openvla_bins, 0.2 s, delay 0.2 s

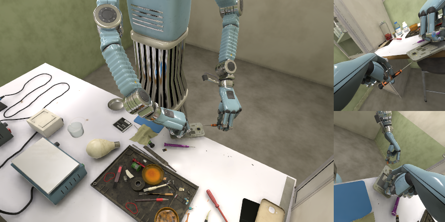R 36 85 829, -13 70 70, 98 0 18, 0, tips 17 77 125, 25 90 127, 6 86 125, -10 65 57, -22 62 51. L 236 57 906, -21 73 65, -21 -68 70, 6, tips 17 -78 126, 26 -100 126, 8 -100 127, -10 -64 58, -22 -62 51. Camera 679, 2 -69 -72

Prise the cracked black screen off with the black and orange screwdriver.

128 128 128 128 128 128 0 128 128 128 128 128 128 128 128 128 128 128 128 128 128 128 127 127 128 128 128 128 0 128 128 128 128 128 128 128 128 128 128 128 128 128 128 128
